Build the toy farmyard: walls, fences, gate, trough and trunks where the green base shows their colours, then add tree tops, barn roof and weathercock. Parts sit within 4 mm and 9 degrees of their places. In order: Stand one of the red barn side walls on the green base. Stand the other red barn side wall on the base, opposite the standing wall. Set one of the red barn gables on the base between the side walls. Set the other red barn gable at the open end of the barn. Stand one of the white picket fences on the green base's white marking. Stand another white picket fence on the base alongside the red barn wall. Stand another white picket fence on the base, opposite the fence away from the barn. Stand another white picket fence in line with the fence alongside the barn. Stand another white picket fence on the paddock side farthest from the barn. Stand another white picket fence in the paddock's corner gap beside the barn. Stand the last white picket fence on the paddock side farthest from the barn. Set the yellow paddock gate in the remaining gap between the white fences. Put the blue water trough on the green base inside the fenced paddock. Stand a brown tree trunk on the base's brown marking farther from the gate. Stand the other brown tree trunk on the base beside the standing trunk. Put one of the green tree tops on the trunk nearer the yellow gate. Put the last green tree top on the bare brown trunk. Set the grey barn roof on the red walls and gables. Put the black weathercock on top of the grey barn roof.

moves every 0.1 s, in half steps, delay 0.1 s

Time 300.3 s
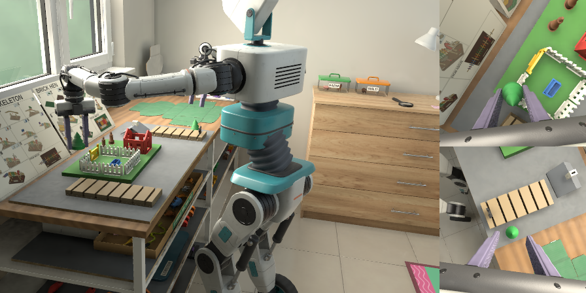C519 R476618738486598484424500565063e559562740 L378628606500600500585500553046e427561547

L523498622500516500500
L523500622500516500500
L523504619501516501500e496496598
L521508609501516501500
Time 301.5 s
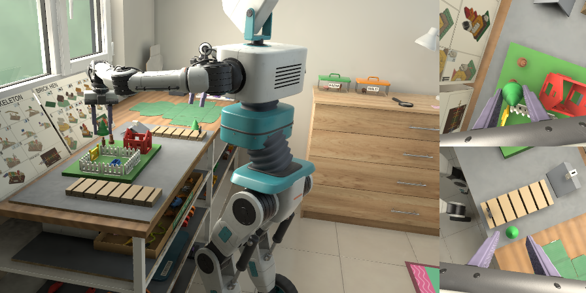C519 R476618738486598484424500565063e559562740 L386631653500600500595500533046e426563589

R500514500 L501510501
R497530500 L500518500
R497548500 L500520500
R500562500 L500518500
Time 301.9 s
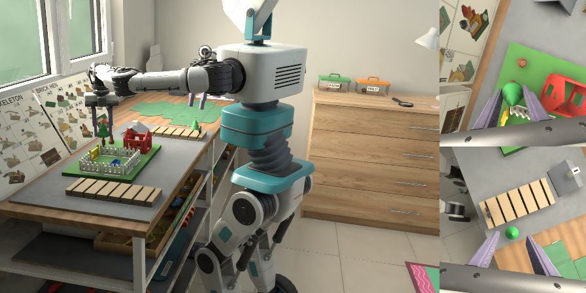C519 R476622738486598484424500565063e559563740 L386633653500600500595500533046e426564589

R501572501 L500518500
R500574500 L500516500
R500572500 L499510499
R500566500
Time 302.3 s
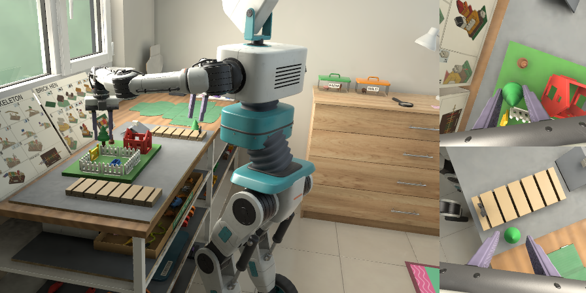C519 R476638738487598484424500565063e559569739 L386637653500600500595500533046e427565590

R500552500
R500538500
R499526501
R500516500
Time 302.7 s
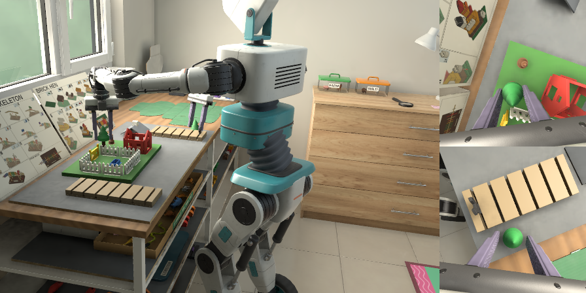C519 R476648738487598484424500565063e559574737 L386637653500600500595500533046e427566590

hold
R500502500
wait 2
R500500500500500500460 L500502500499500501516
R500500500500500500460
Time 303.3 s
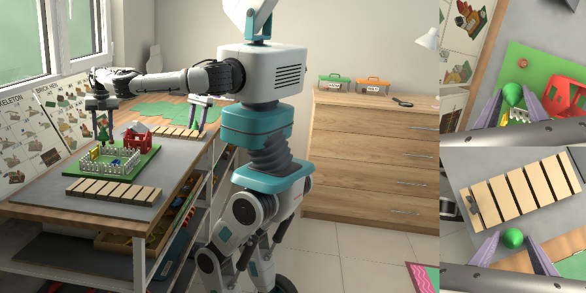C519 R476650738486598484424500565063e559575737 L386637653500600500595500533046e427566590

R500500500500500500460
hold
R500500500500500500460
R500500500500500500490
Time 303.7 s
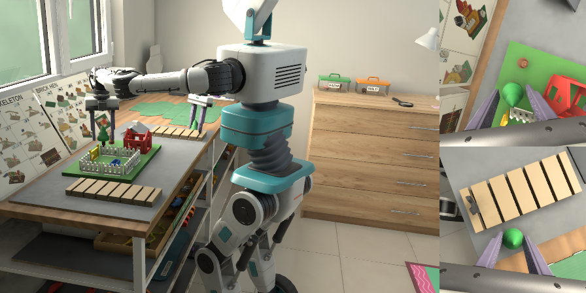C519 R476650738486598484424500565047e559575737 L386637653500600500595501533062e427566590

R500494500500500500490 L500490500
R500482500500500500490 L500470500
R494472503500504500500 L500452500
R487466507500510500500 L500442500
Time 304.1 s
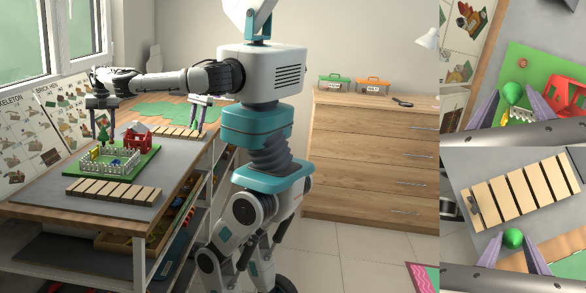C519 R476648738486598484424500565047e559574737 L386634653499600500595501533062e426564589

R476464516500520500500 L500442500
R465460524500532500500 L500444500
R455460531500540500500 L504452493
R445458535501546501500 L514462483e493480473
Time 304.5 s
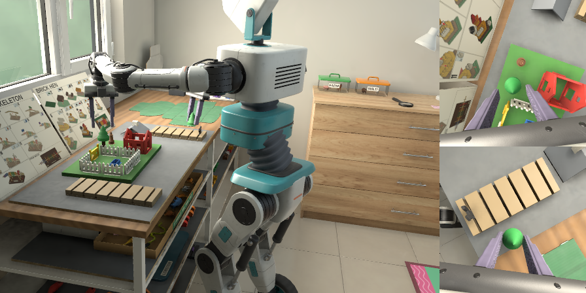C519 R471640741484598486435500576047e555571737 L386622653499600500595501533062e426559589

R443460537503548500500 L528474463e489490446
R448462535503546500500 L545486441e489502418
R459466530501536501500 L557496426e493508402
R472470520501524501500 L559502421e500510401
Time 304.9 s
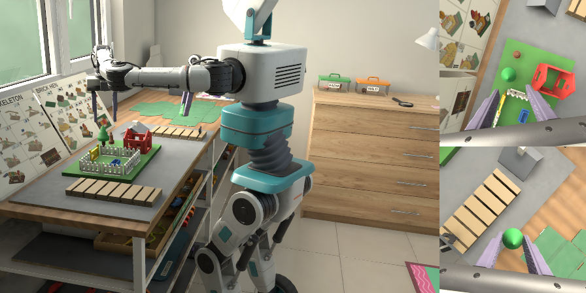C519 R459632749481598493465500594047e545566734 L392615645499600500595501533062e424557577

R486480511501514501500 L552504433e504506419
R496490504500506500500 L538506453e506504446
R499500501 L521506473e504504470
Le501500490
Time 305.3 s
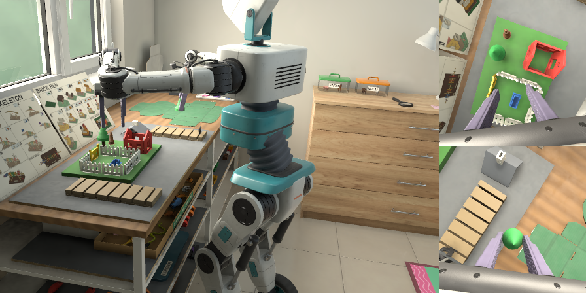C519 R455627752480598495477500597047e541564733 L403616632499600500595501533062e424559560

hold
L500500500
hold
B500500503
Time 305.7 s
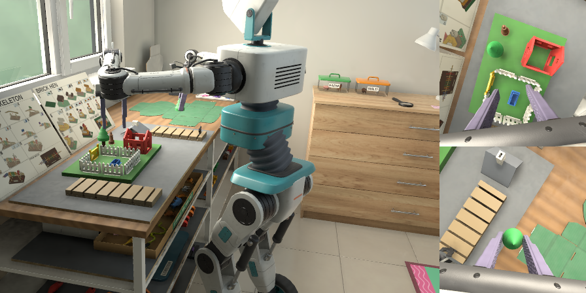C519 R455627752480598495477500597047e540564733 L404616630499600500595501533062e424559558

B500500512
B500500525
R497500497 L500500497 B500500538
B500500550
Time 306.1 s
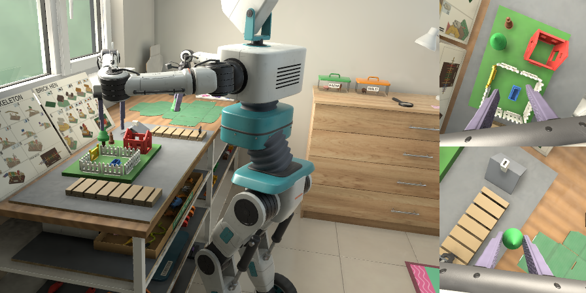C519 R448627747480598494472500596047e536564733 L403616623499600500593501537062e426559554

L500500497 B500500559
R499498498 B500500566
B500500572
B500500575
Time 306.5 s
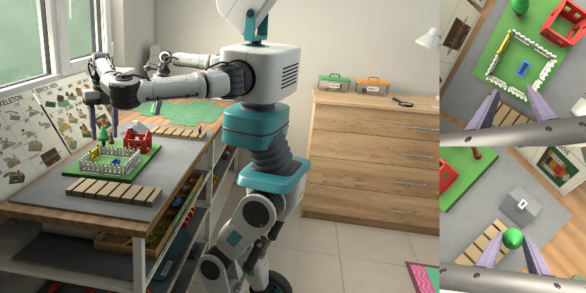C519 R424627725482598490455500589047e515564728 L404616595499600500584501554062e438558533

L499500498500498500500 B500500575
R500500500 B500500572
L500500500 B500500568
B500500561
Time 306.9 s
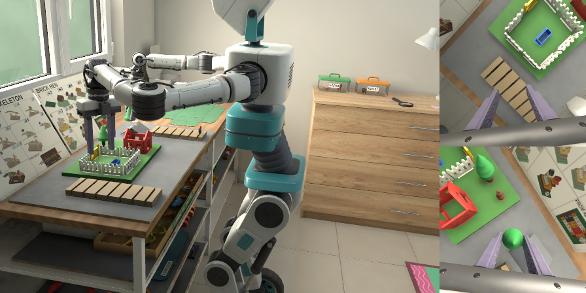C519 R401627695484598487436500577047e489564717 L410616563500600500569501572062e458559510

L501500502 B500500552
R500500502 B500500541
B500500529
R501500504 L500500502 B500500516
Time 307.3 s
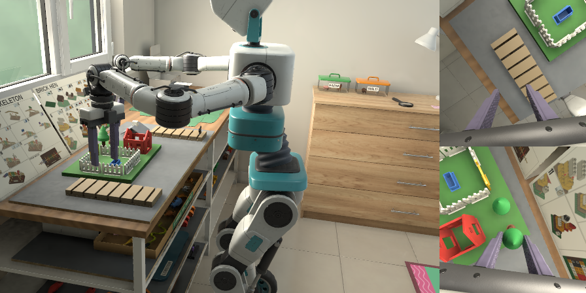C519 R390627672486598485425500566047e472564706 L419616543500600500558500582062e476559497

R503500504 L499500504500502498500
hold
R500500502 L498500500500500500500
L500500498
